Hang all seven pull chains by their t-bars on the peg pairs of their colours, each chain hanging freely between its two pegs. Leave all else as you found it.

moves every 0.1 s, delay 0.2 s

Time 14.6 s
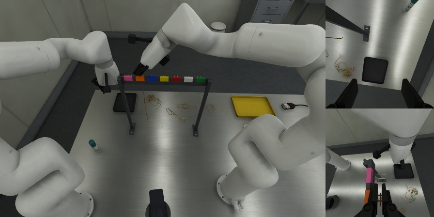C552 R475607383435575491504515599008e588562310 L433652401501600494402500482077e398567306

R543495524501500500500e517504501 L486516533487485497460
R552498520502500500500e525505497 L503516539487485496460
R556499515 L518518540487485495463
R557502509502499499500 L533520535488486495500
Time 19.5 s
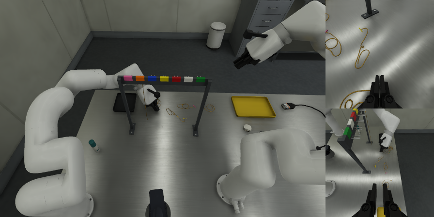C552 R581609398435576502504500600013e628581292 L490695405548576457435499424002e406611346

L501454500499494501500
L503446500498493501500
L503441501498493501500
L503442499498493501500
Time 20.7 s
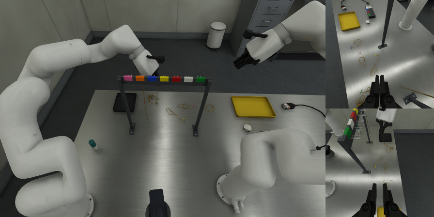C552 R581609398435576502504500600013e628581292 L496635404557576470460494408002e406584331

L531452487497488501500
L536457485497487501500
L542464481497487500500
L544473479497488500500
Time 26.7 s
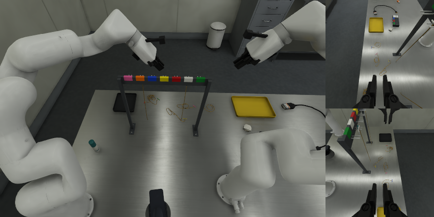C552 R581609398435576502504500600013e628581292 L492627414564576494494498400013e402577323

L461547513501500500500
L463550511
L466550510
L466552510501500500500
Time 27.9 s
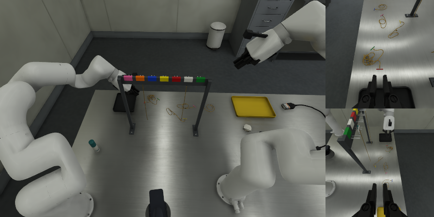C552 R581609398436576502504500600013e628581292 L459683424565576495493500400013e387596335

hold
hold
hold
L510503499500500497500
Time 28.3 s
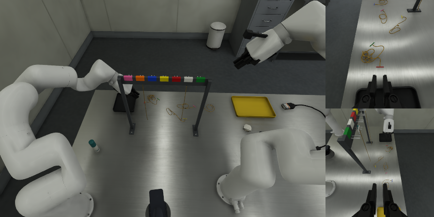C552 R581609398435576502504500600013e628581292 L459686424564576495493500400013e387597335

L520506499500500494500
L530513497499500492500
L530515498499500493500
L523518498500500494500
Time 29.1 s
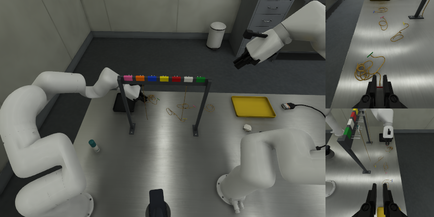C552 R581609398436576502504500600013e628581292 L472695423573568495493500400013e388606341

L499506500
L500505500
hold
L500503500499500500487
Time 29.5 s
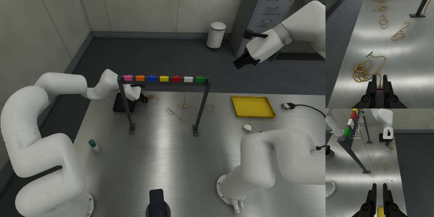C552 R581609398435576502504500600013e628581292 L472696424573568495493500400013e388607341

hold
hold
hold
L500503499500500500500
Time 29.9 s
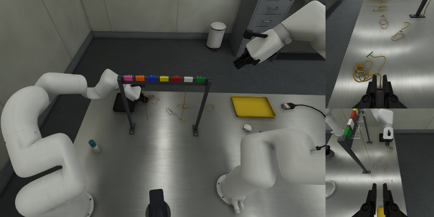C552 R581609398435576502504500600013e628581292 L472696424573568495493500400008e388607341

hold
hold
hold
L499503499
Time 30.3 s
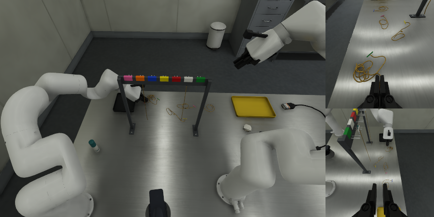C552 R581609398435576502504500600013e628581292 L472696424573568495493500400002e388607341

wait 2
L499495500500498501500
L500485501500495501500
L500470504500492501500
L501460505500490502500
L502452505500487503500
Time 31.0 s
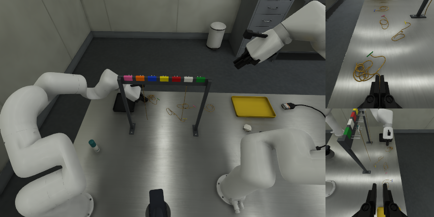C552 R581609398435576502504500600013e628581292 L472693424573569498497500400002e388603339

L504445506500484503500
L504440508500481503500
L505439507499481503500
L507439505499480503500
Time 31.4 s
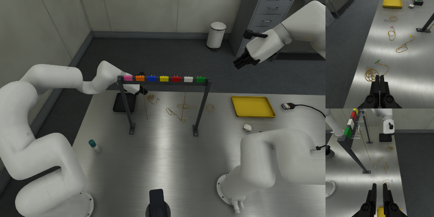C552 R581609398435576502504500600013e628581292 L473674426570571511515500401002e391588331

L508439504499480504500
L509442502498479504500
L509443502498479504500
L512446499498479503500
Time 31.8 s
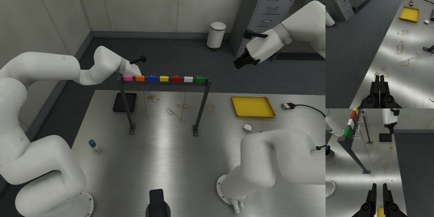C552 R581609398435576502504500600013e628581292 L475651428561574527541500409002e401574319

L514449496499479503500
L516453492499479503500
L519454489498479503500
L522460484497479503500
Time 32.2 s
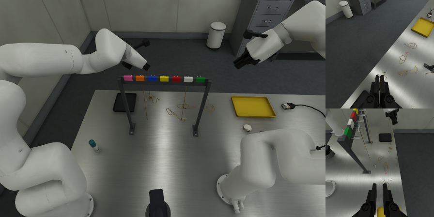C552 R581609398435576502504500600013e628581292 L480631428549577541565500424002e411566307

L523464481497479503500
L527468475497479502500
L529471472497478502500
L531476467497478502500
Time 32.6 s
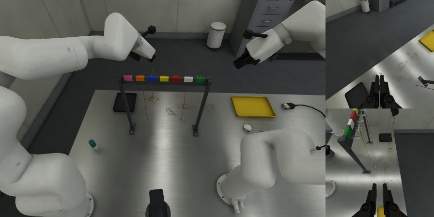C552 R581609398435576502504500600013e628581292 L488615421534580550583500444002e418563299

L533479463497478502500
L534484459496479501500
L534488456496480501500
L531494457497482501500
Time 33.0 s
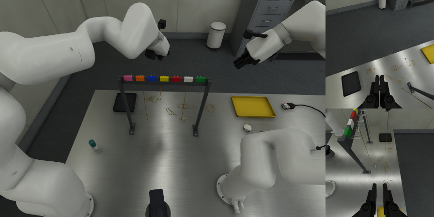C552 R581609398435576502504500600013e628581292 L500606408517583554595500470002e421563295

L526498462497485501500
L519500472498489501500
L512501481498493501500
L507501489499496500500
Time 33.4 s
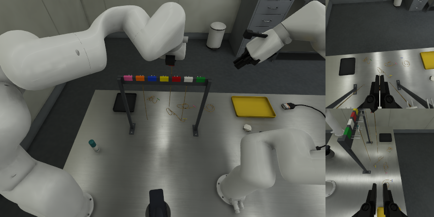C552 R581609398436576502504500600013e628581292 L511603393505585553600500492001e425563295

hold
hold
hold
L500500500
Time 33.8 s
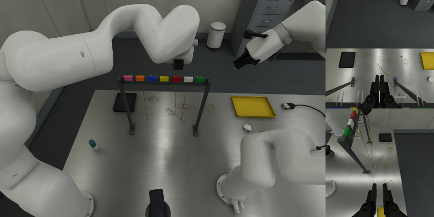C552 R581609398435576502504500600013e628581292 L514604389502585552600500497002e426564295

hold
hold
hold
hold
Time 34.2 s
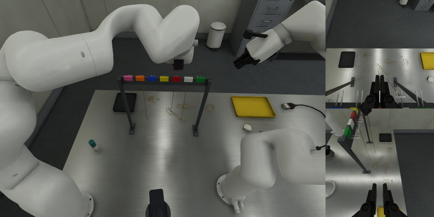C552 R581609398435576502504500600013e628581292 L514604389502585552600500497002e426564295

hold
hold
hold
hold
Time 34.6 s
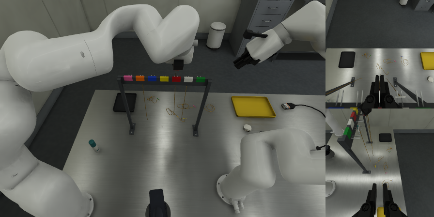C552 R581609398435576502504500600013e628581292 L514604389502585552600500497002e426564295

hold
hold
L499504492
L499508485
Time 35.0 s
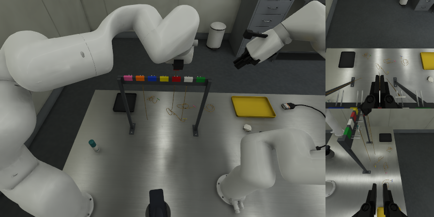C552 R581609398435576502504500600013e628581292 L514604389502585552600500497002e426564295

L500511481
L499510485
L499508491
L500504496500500500510
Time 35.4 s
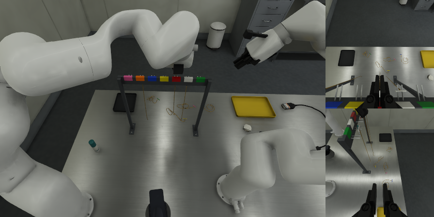C552 R581609398435576502504500600013e628581292 L513607384502585552600500497002e425562290

L500502499500500500503
hold
hold
hold
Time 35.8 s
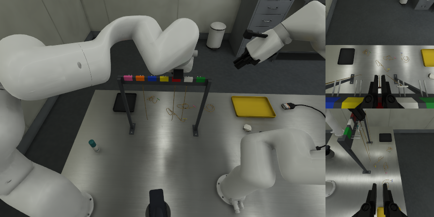C552 R581609398435576502504500600013e628581292 L513608382502585552600500497008e424562290

hold
hold
hold
hold
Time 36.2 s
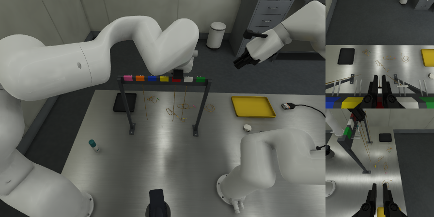C552 R581609398435576502504500600013e628581292 L513608382502585552600500497008e424562290

hold
hold
hold
hold
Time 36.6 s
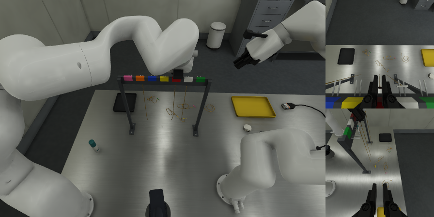C552 R581609398435576502504500600013e628581292 L513608382502585552600500497008e424562290

hold
hold
hold
hold
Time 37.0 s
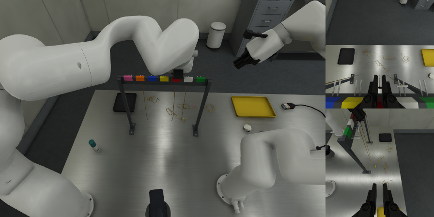C552 R581609398435576502504500600013e628581292 L513608382502585552600500497008e424562290

hold
hold
hold
hold
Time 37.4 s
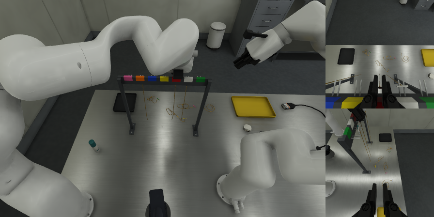C552 R581609398435576502504500600013e628581292 L513608382502585552600500497008e424562290

hold
hold
R500512504500501500500 L500497500
R499525509500502500500e500500501 L499494502
R498542515500503500500 L494492510500502500500
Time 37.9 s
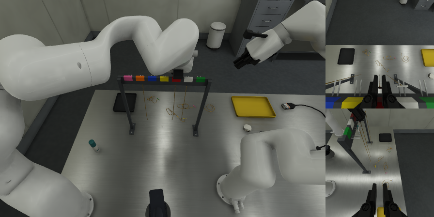C552 R581610399436576503504500600013e628581292 L513608382502585552600500497008e424562290

R497549519501504500500 L485493520500504500505
R497556521500504500500 L471494528500507500500
R497557522500504500500 L462495528500511500500
R497559523500504500500 L452497525500514500500
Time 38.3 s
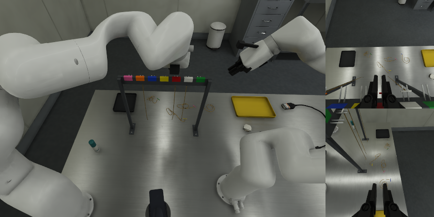C552 R580628405436576505508501600013e629582296 L508606388504585552600500492008e423562289

R498559522501504500500 L447500520499515500500
R498560521501504500500 L444501514500515499500
R497559520501504500500 L444502511500515499500
R497560519501504500500 L443504509500516500500
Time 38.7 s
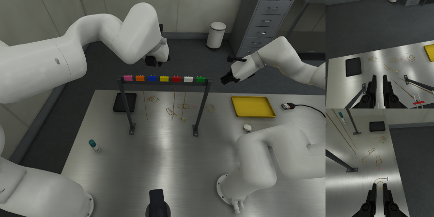C552 R579650414436576507512501599013e632587304 L489605397514585550596500473013e418560280

R497560518501504499500 L443504508500516500500
R498559515 L443504507500516500500
R498554513501503499500 L444504507500516500500
R500543510 L444505507499516500500
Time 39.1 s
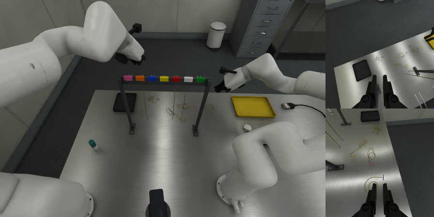C552 R578673420436576510516501599013e635594315 L467606400524585547589500454013e414560272

R499531507500503500500 L443504506499516500500
R500516504 L443503506500516500500
L445502507500516500500
L447503507500514500500
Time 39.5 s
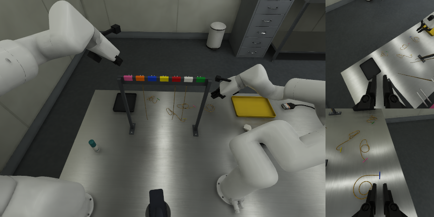C552 R578686423436576512519501598013e636599320 L445608402533585540577500436013e411559272

L452503506499513500500
R500500500 L462501505500511500500
L473501504500508500500
L485501502
